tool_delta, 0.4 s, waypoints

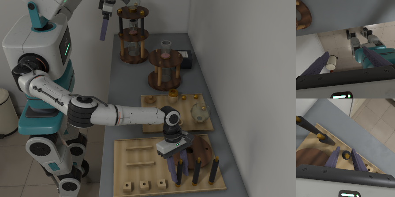R 127 903 647, 19 94 -29, -83 0 -55, 44. L -232 639 1347, -26 97 -2, 6 0 -100, 128. Base. Camera 984, 0 63 78, 100 0 0

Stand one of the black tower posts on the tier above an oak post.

R500500499500500500470 B500500500
